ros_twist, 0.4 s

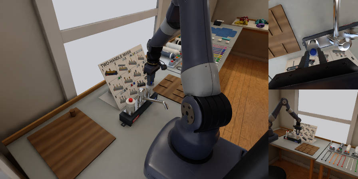R 396 -277 152, 0 0 -100, 0 100 0, 30. Base. Camera 56 388 655, 45 -65 -61, -81 -59 3

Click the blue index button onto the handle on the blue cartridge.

twist: {linear: {x: 0.001, y: 0.000, z: 0.029}, angular: {x: 0.00, y: 0.00, z: 0.00}}
gripper: {position: 0.030}
cmd_vel: {linear: {x: 0.000, y: 0.000}, angular: {z: 0.000}}
